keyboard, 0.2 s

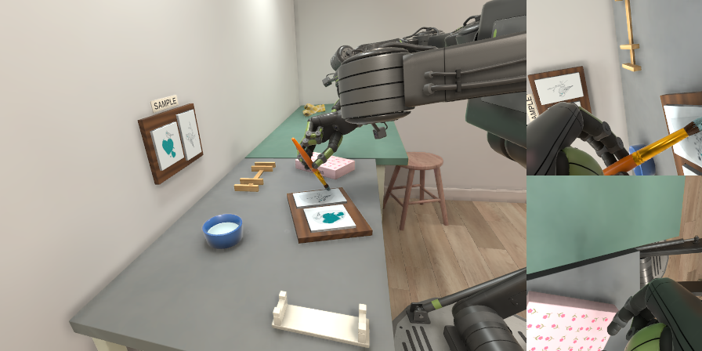R 208 222 890, -59 59 -56, 72 70 -3, 8, tips 15 30 125, 16 63 125, 7 44 75, -10 40 66, -22 39 59. L 85 229 616, -52 57 -63, 77 -1 -64, 8, tips 15 -34 124, 23 -57 126, 6 -58 125, -10 -43 56, -22 -42 51. Base. Camera 341, -4 38 93, 99 11 0

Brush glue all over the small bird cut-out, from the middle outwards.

L> a6 r9 s7 x8
